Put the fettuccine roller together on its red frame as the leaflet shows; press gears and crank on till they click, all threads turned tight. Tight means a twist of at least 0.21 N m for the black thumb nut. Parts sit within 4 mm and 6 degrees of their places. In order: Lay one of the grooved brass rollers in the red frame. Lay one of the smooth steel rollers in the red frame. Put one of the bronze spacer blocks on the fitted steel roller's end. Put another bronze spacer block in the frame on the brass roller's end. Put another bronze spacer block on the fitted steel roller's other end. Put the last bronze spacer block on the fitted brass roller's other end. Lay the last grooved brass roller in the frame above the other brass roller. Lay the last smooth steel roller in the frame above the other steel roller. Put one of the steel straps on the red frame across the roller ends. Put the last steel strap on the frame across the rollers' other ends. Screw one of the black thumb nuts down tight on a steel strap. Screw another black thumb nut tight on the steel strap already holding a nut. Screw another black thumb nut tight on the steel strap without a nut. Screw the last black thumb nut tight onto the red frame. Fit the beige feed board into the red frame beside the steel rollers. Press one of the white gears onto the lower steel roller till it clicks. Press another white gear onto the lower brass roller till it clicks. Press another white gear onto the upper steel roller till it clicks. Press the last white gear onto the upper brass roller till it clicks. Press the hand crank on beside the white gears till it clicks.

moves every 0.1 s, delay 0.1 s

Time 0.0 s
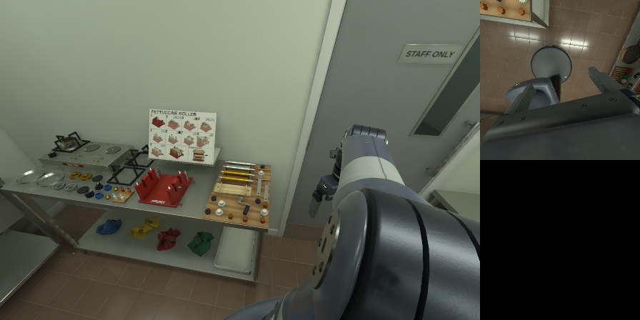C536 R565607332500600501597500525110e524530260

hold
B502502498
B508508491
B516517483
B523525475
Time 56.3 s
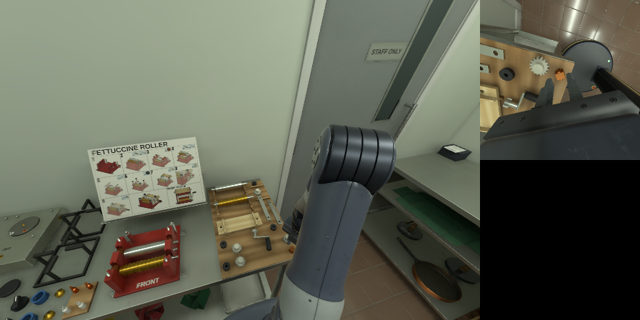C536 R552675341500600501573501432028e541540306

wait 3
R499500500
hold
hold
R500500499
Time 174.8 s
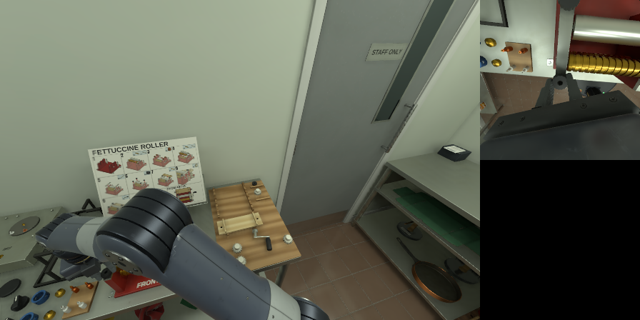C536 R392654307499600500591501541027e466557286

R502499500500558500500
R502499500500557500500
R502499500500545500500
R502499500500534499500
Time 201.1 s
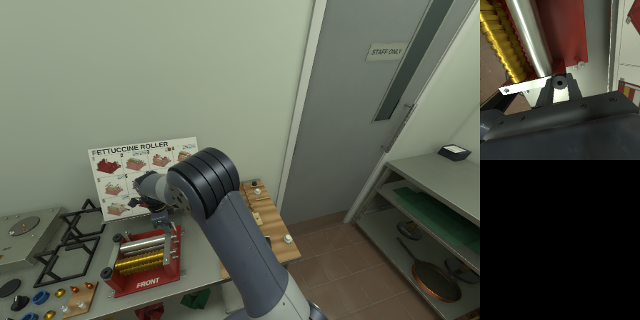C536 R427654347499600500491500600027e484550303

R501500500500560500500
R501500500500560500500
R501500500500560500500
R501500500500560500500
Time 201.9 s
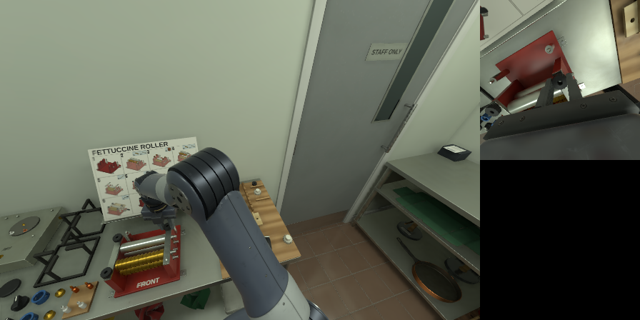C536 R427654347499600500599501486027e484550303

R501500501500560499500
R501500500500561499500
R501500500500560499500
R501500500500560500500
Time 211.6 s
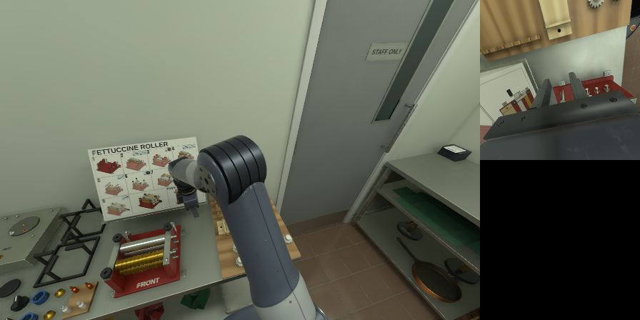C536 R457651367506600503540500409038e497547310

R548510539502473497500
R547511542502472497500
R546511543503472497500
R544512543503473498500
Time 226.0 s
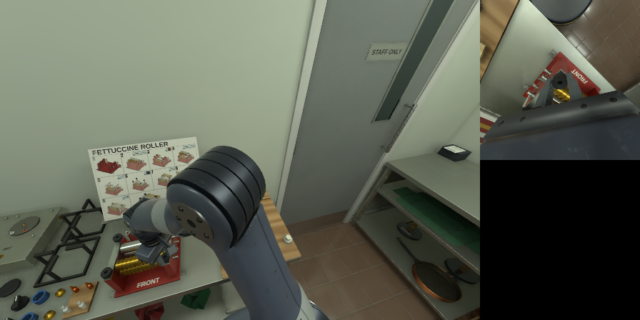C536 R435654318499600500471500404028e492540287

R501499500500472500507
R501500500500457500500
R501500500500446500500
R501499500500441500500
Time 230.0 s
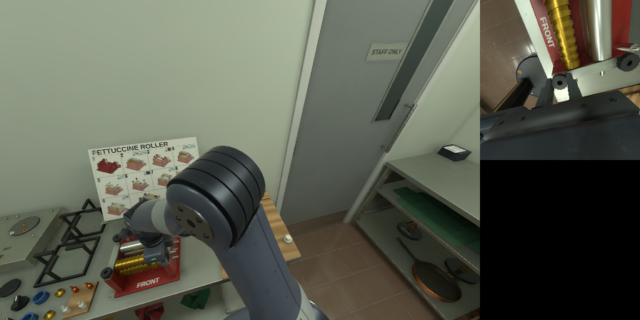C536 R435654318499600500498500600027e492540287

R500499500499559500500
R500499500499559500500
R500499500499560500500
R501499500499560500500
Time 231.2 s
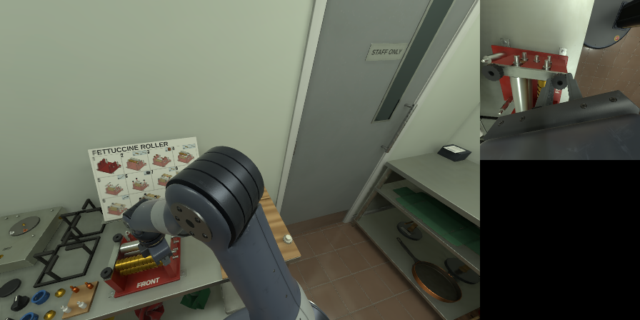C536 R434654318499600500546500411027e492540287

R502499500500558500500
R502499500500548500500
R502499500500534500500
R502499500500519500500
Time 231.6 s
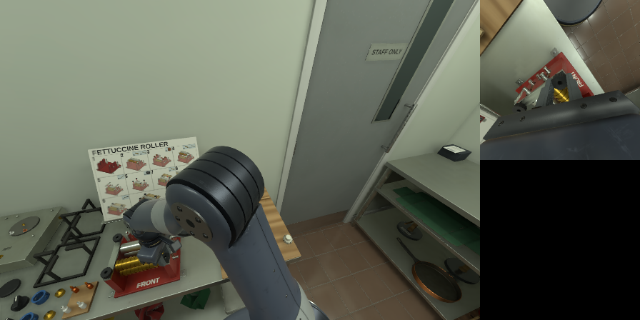C536 R434654318499600500477500403027e492540287

hold
hold
hold
R502499500500487500510
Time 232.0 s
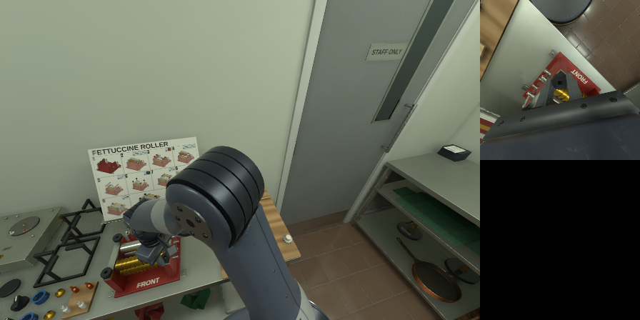C536 R434654318499600500471499404027e492540287

R502499500500472500508
R501499500500457500500
R501499500500446500500
R501499500500441501500
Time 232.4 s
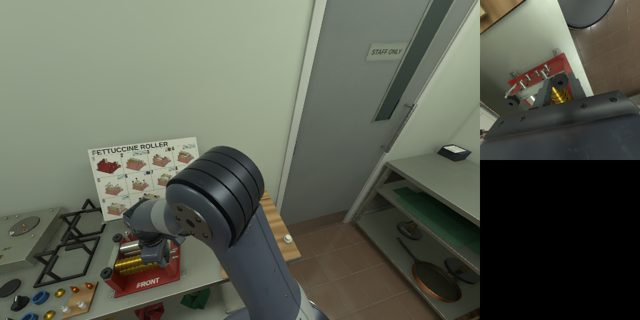C536 R434654318499600500530500405035e492540287

R501499500500440501500
R501500500500440500500
R501500499500441500500
R501499499500441500500
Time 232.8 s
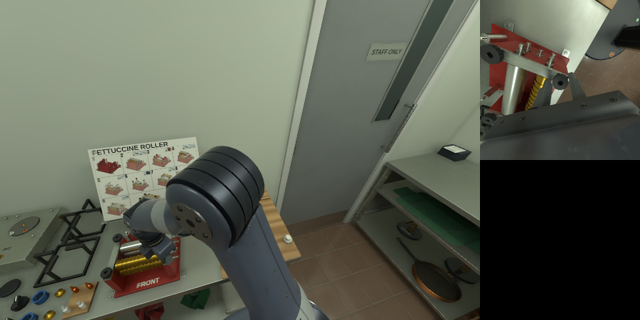C536 R434654318499600500593501464035e492540287

R502499500500440500500
R501499500500440500500
R501500500500441501500
R501500500500440501500
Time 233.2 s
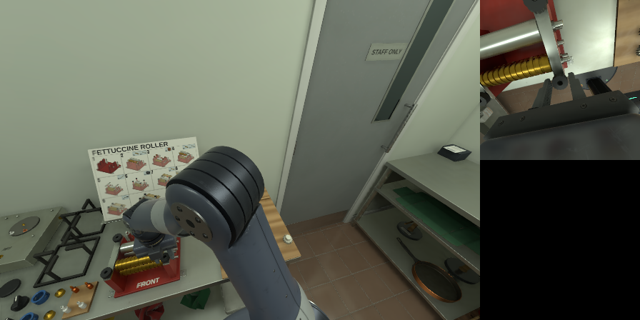C536 R434654318499600500586501551035e492540287

R502499500500441500500
R501499500500440500500
R501499500500440500500
R501499500500440500500
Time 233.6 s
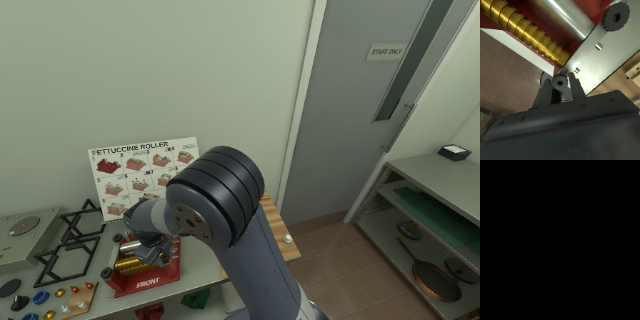C536 R434654318499600500514501599035e492540287

R501499500500440501500
R501500500500440501500
R502500500501441500500
R502499500501440500500
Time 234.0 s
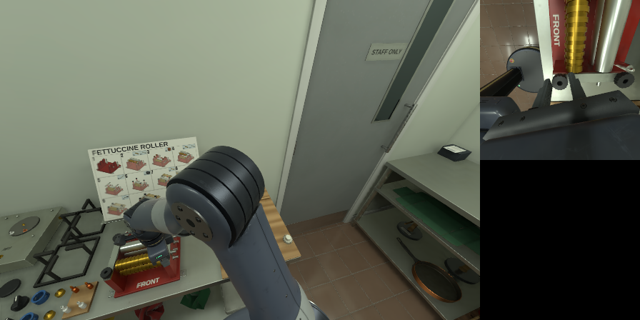C536 R434654318499600500432499573035e492540287

R501499500500440500500
R501499500500441500500
R501500500500440501500
R501499500500440501500
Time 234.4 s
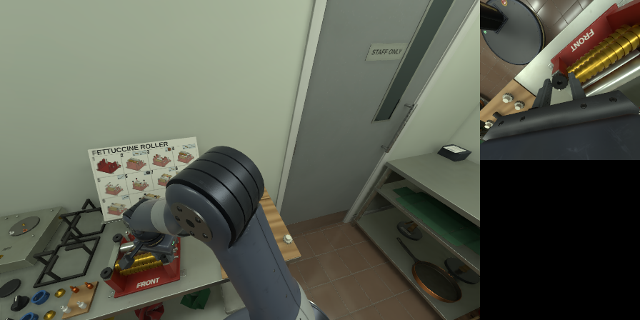C536 R434654318499600500400499492035e492540287

R501499500500442500500
R501499500500453500500
R501500500500468500481
R502500500500494500500
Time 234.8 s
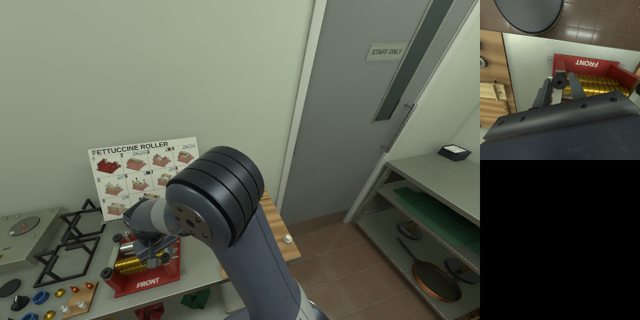C536 R434654318499600500428499430033e492540287

R501499499500519500500
R502499500500541500500
R501499500500554500500
R501499500500559500500
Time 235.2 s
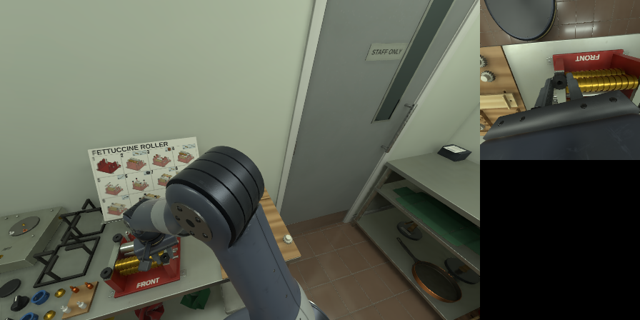C536 R434654318499600500403499475028e492540287

R501499499500560500500
R501499499500560500500
R501499500500560500500
R501499500500560500500
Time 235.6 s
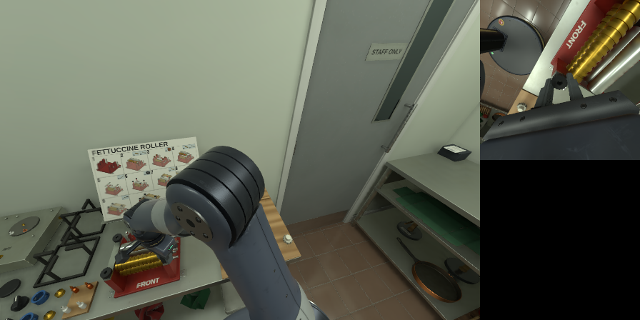C536 R434654318499600500420499560028e492540287

R501499500500560500500
R501499500500560500500
R501499500499560500500
R501499500499560500500
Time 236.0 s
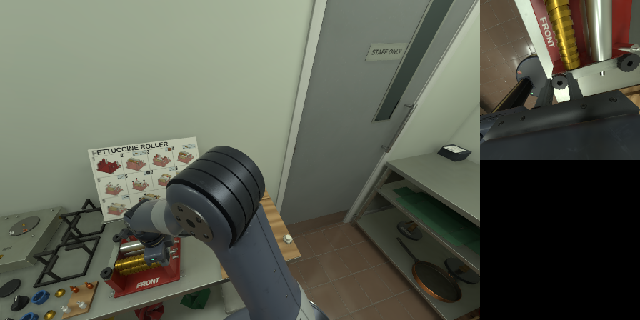C536 R435654318499600500496500600028e492540287

R501499500499561500500
R501499500499560500500
R501499500499559500500
R501499500499560500500
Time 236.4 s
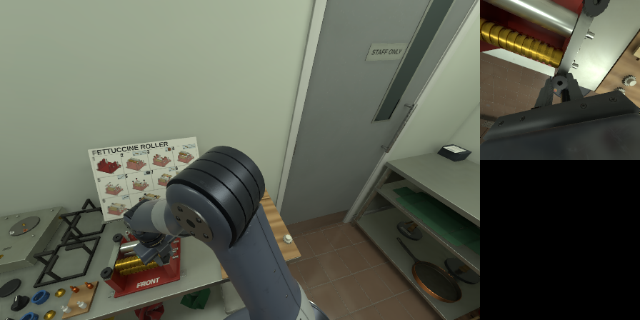C536 R435654318499600500576501565028e492540287

R501499500500561500500
R501499501500560500500
R501499501500560500500
R501499501500560500500
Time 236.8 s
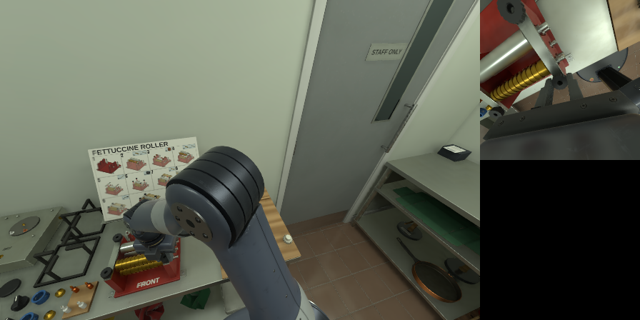C536 R435654318499600500598501480028e492540287

R501499501500560500500
R501499501500560500500
R501499500500559500500
R502499500500560500500
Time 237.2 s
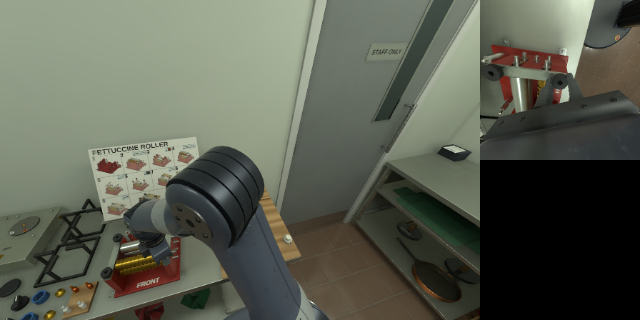C536 R434654318499600500546501411028e492540287

R502499500500558500500
R502499500500548500500
R502499500499534500500
R502499500499518500500
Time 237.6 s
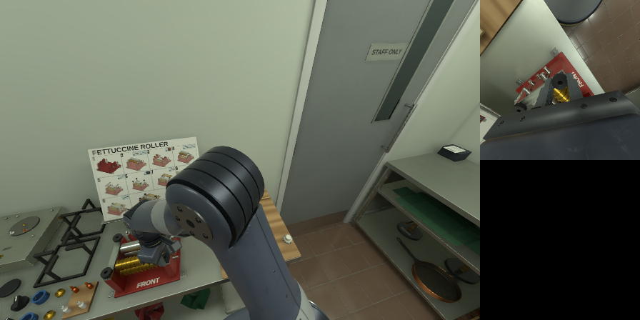C536 R434654318499600500477500403028e492540287

R502499500500506500500
hold
hold
R502499500500488500510
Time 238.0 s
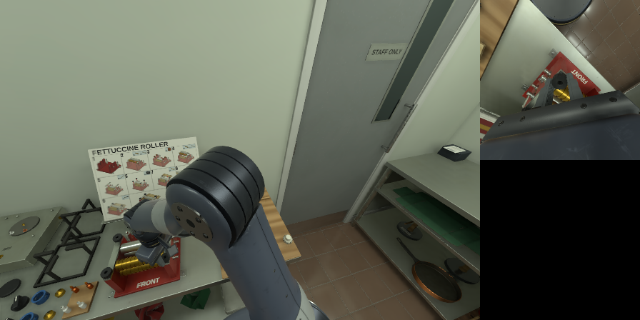C536 R434654318498600500472500404028e492540287

R502499500500473500507
R501499500500457500500
R501500500500446500500
R501500500500441500500
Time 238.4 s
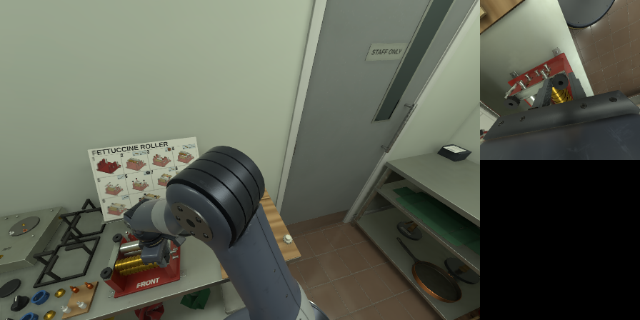C536 R434654318499600500529500404035e492540287

R501499500500440500500
R501499499500441500500
R501499499500440500500
R501500500500441501500
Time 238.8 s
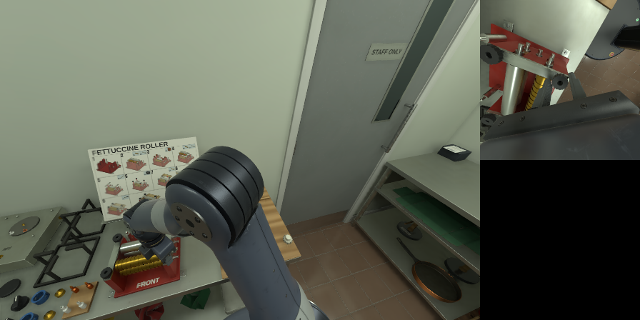C536 R434654318499600500593501463035e491540287

R501500500500440501500
R502499500500440500500
R501499500500440500500
R501499500500440500500
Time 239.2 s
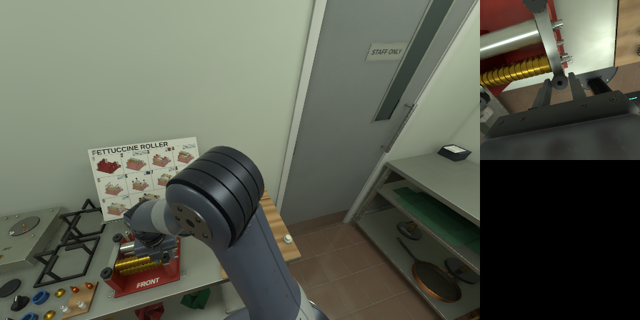C536 R434654318499600500587501550035e492540287

R501499500500440500500
R501499500500440501500
R501500500500441501500
R502500500501440500500
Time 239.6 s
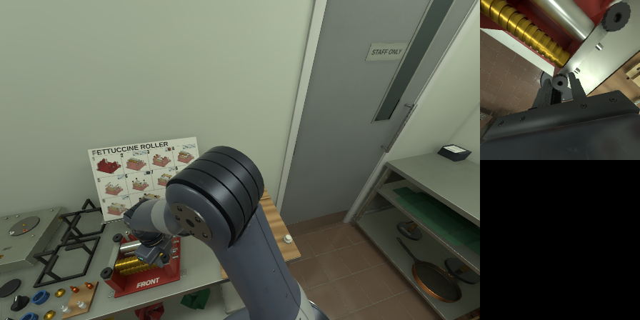C536 R434654318499600499514501599035e492540287

R502499500501441500500
R501499500500440500500
R501499500500440500500
R501500500500440500500
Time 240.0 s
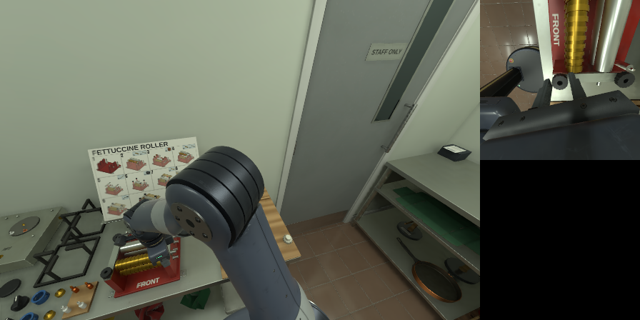C536 R434654318499600500432499573035e492540287

R501499500500441500500
R501499500500440500500
R501499500500440501500
R501499500500440501500
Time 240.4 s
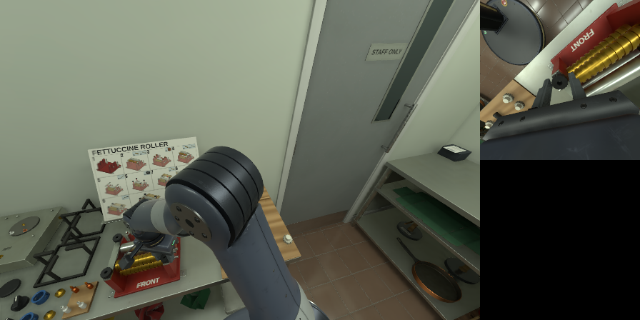C536 R434654318499600500400499492035e492540287

R501499500500442500500
R501500500500453500500
R501500500500468501480
R502499500500494501500
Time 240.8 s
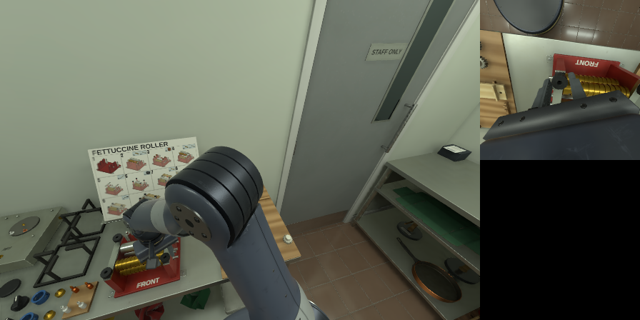C536 R434654318499600500428499430035e491540287

R502499500500520500500
R502499499500541500500
R502499499500554500500
R501499499500559499500
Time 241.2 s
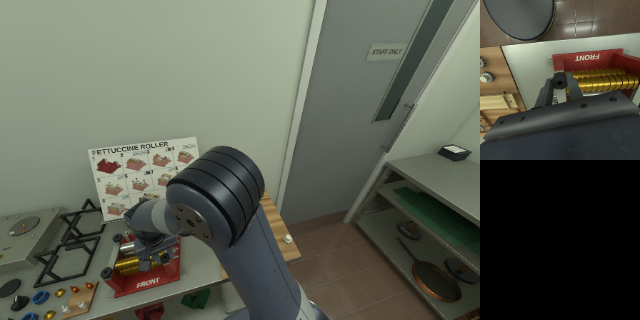C536 R434654318498600500403498475029e492540287

R501499499499560499500
R501499499499560500500
R501499499500560500500
R501499499500560500500
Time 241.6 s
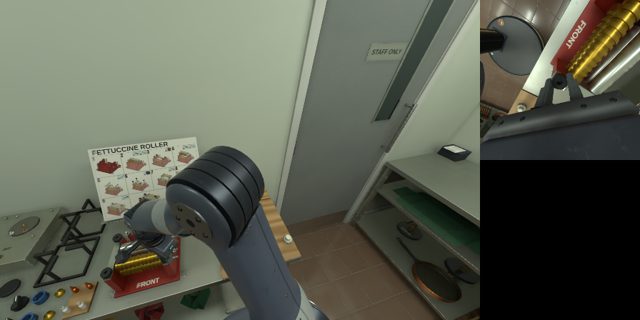C536 R435654318499600500420499560029e492540287

R501499500499560500500
R501499500499560500500
R500499500499560500500
R500499500499560500500
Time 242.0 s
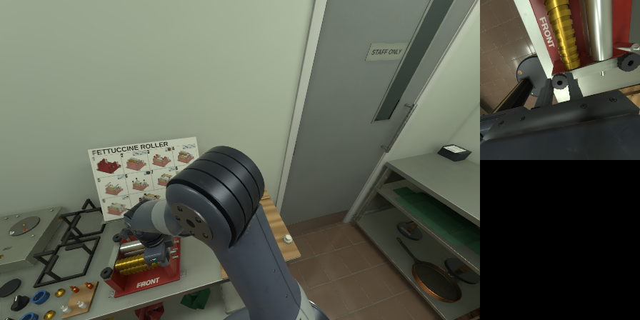C536 R435654318499600500497500600029e492540287

R500499500499560500500
R500499500499559500500
R500499500500561500500
R500499500500560500500
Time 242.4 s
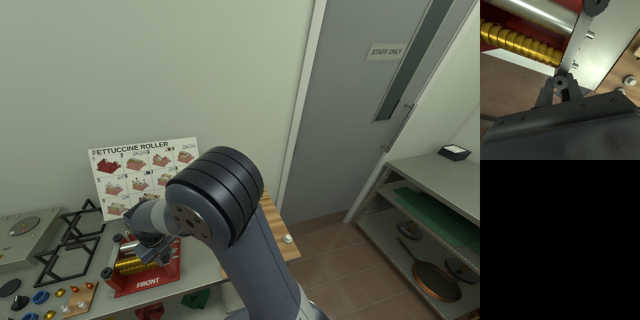C536 R435654318499600500576501564028e491540287

R501499501500560500500
R501499501500560500500
R501499501500560500500
R501499501500561500500
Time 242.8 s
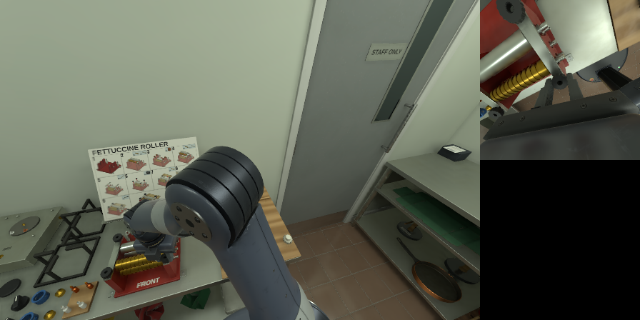C536 R434654318499600500598501481028e491540288

R501499501500561500500
R501499501500559500500
R502499501500559500500
R502499501500560500500
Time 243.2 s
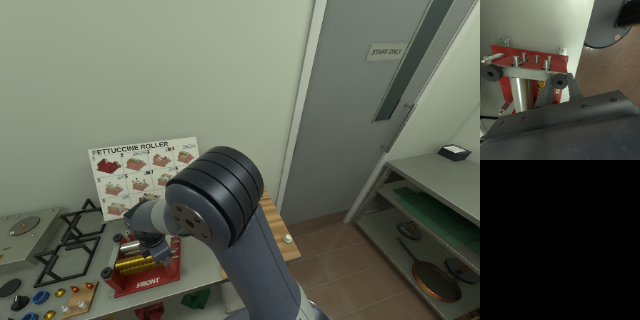C536 R434654318499600500545501411028e492540287

R502499500499558500500
R502499500499547500500
R502499500499534500500
R502499500499518500500
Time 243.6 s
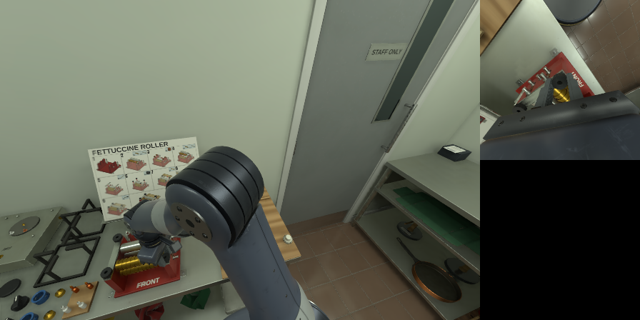C536 R434655318498600500477500403028e492540287

hold
R502499500500501500500
hold
hold
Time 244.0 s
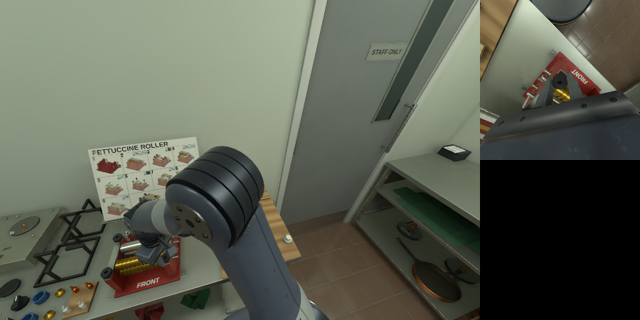C536 R434655318498600500471500404028e492540287

R502499500499488500510
R502499500500475500506
R501500500500461500500
R501500499500451500500
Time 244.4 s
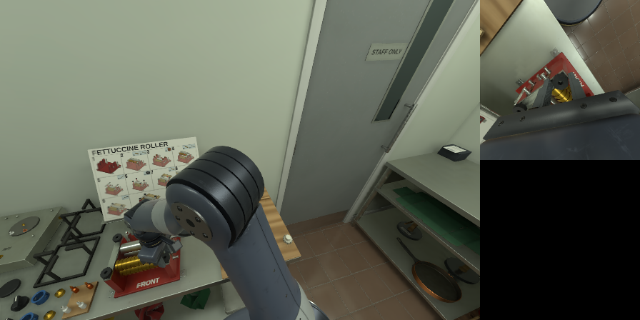C536 R434655318499600500505500400034e491540287

R501499500500447500500
R501499500500445500500
R501499500500445500500
R501500500500445501500
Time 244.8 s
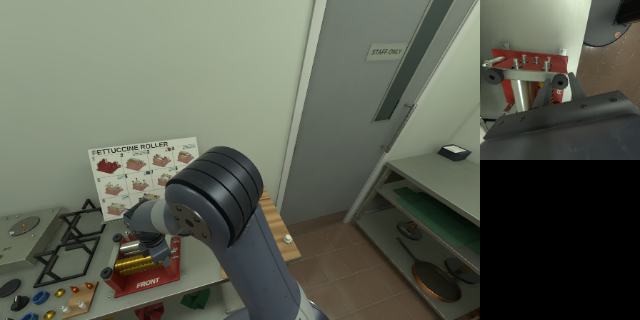C536 R434655318499600500576500435034e491540287

R501499500500446501500
R502499500500445500500
R501499500500446500500
R501500500500446500500
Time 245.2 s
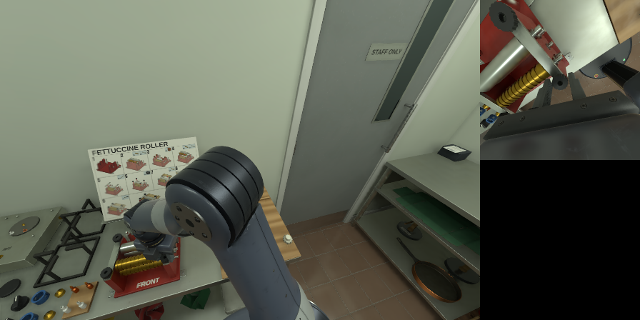C536 R434654318499600500599501511034e491540288

R501500500500446500500
R501499500500446500500
R501499500500445501500
R501499500500447501500
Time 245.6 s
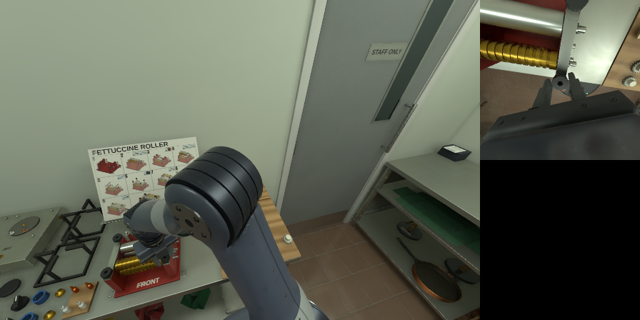C536 R434655318499600500560501580034e491540288

R502499500500457500500
R502499500500470500481
R501500500500494500500
R501500500500516500500
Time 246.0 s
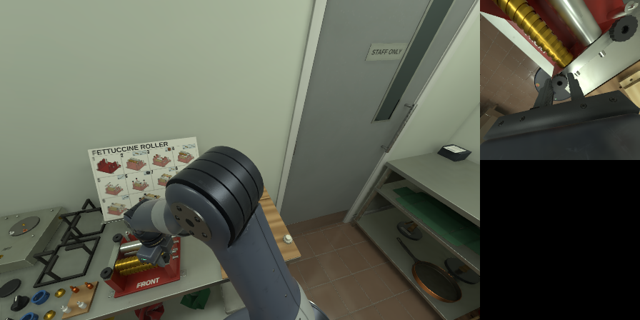C536 R434654318499600499522501597029e491540288

R501500500500534500500
R501500500500545500500
R501500500500550500500
R501500500500550500500
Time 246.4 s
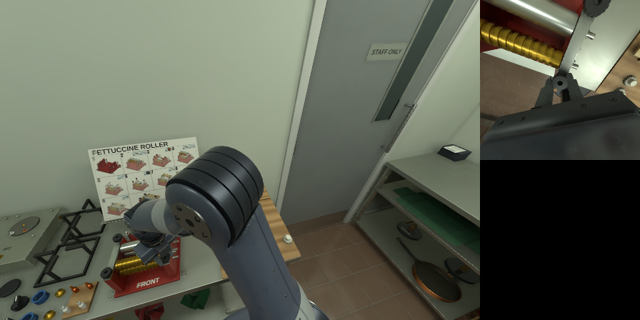C536 R434654318499600499574501567028e491540288

R501500500500550500500
R501500500500550499500
R501500500500551499500
R501500500500550500500
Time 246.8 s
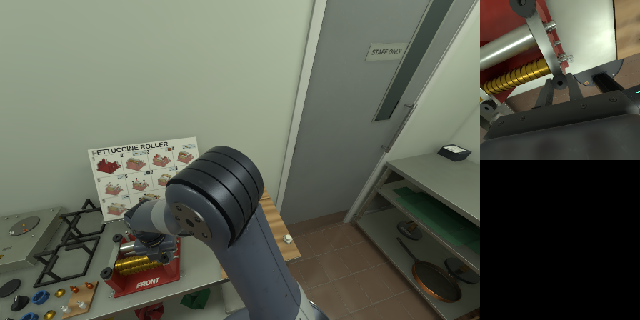C536 R434655318499600500600501498028e491540288

R501500500500550500500
R501500500500549500500
R501500500500540500500
R501500500500532500500
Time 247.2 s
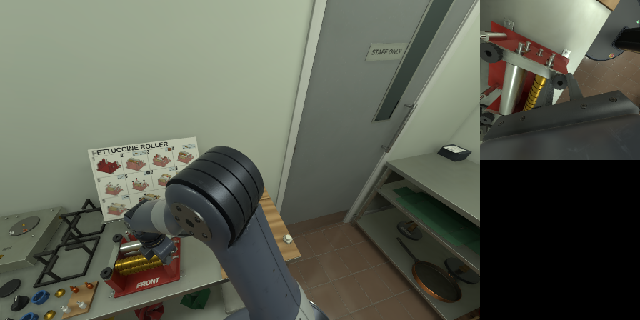C536 R434655318499600500576501435028e491540287

R501500500500528500500
R501500500500527500500
R501500500499527500500
R501499500500495500500
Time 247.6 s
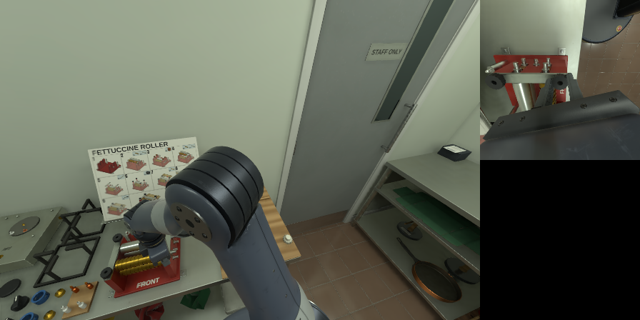C536 R434655318499600500545501411028e491540287

hold
hold
hold
hold
R501499500500507500500
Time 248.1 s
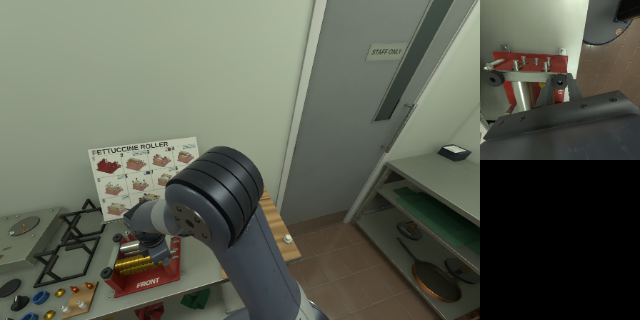C536 R434655318499600500557501418027e491540287

R501499500500512500500
R501499500500510500500
hold
hold
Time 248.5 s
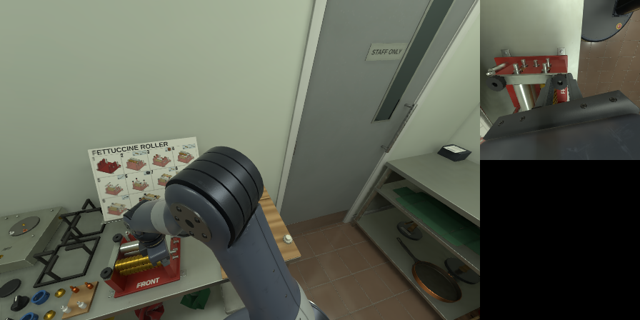C536 R434655318499600500549501413027e491540287

R501499500500501500510
R501499500500500500500
hold
R502498500
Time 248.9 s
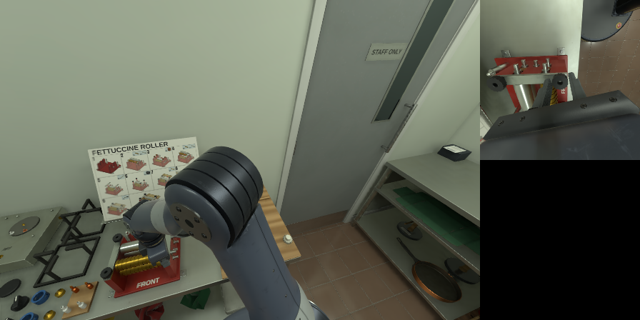C536 R434654318499600500549500413037e491540287

R502493500
R503487501
R507485505
R513487510500501500500
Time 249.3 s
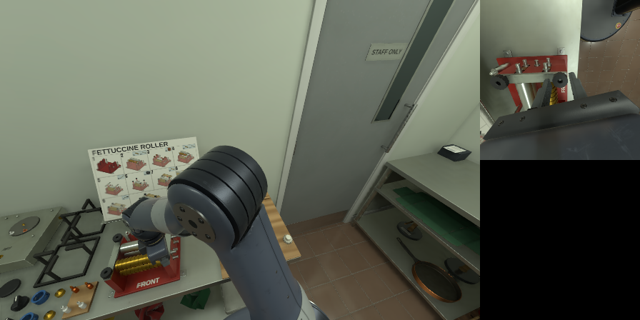C536 R435651319499600500549501413037e494539286

R522492517500503501500
R530498523500504500539
R538503530500504500500
R543507536500504500500
